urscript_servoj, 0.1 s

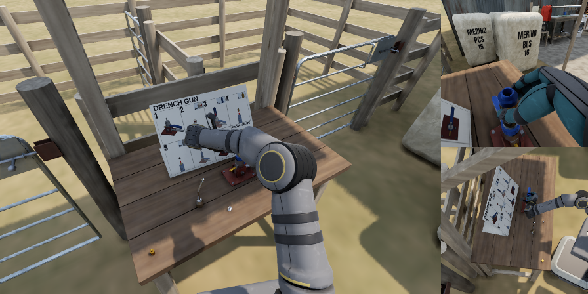R joints 10 49 41 80 95 -91 3, 597 -17 174, 64 -34 -69, -47 -88 0, 27, tips 15 18 105, 19 57 106, 3 57 105. Torso joints 592. Base. Camera 23 147 710, 72 -11 -68, -15 -99 0
servoj([0.1731, 0.8474, 0.7194, 1.3988, 1.6633, -1.5895, 0.0460])
rq_move(170)
set_thumb([0.015, 0.018, 0.105])
set_index([0.019, 0.057, 0.106])
set_middle([0.003, 0.057, 0.105])
set_torso([0.592])
set_base([0.000, 0.000, 0.0000])

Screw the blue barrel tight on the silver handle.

servoj([0.4208, 0.6196, 0.7978, 1.8031, 1.4814, -1.1591, -0.0340])
rq_move(139)
set_thumb([0.014, 0.013, 0.105])
set_index([0.019, 0.064, 0.105])
set_middle([0.003, 0.064, 0.105])
set_torso([0.593])
